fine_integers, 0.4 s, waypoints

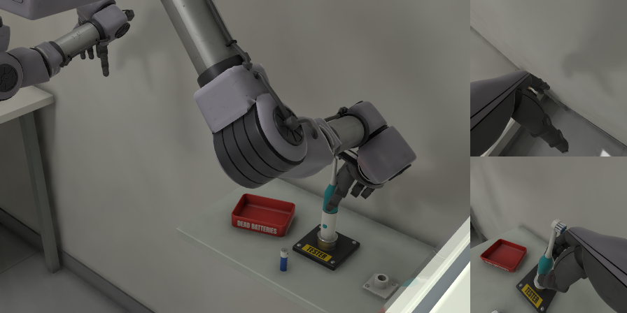R 337 -382 127, -16 39 -91, 94 33 -2, 35, tips 15 22 124, 23 72 125, 5 72 126, -11 40 63, -27 39 55. L 375 345 196, 4 1 -100, -45 -89 -3, 96, tips 15 12 123, 26 -105 124, 5 -106 125, -16 -106 122, -40 -102 103. Base. Camera -555 -872 818, 66 55 -52, 64 -77 1
33653,-38224,12707,-15974,-22506,-3288,3457,1457,2216,12412,2269,7155,12531,500,7192,12573,-1136,3987,6261,-2744,3910,5539,37526,34542,19600,-30353,7163,-621,9600,1500,1198,12309,2592,-10543,12444,500,-10619,12530,-1612,-10635,12168,-3972,-10202,10318,0,0,0

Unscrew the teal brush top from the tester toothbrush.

33678,-37942,12707,-23019,-16650,-5004,3392,1479,2217,12414,2269,7056,12531,500,7176,12572,-1140,4006,6553,-2727,3750,5935,37558,34592,19629,-30328,7153,-618,9600,1500,1195,12310,2592,-10540,12445,500,-10616,12531,-1612,-10634,12168,-3972,-10201,10319,-11,-10,0
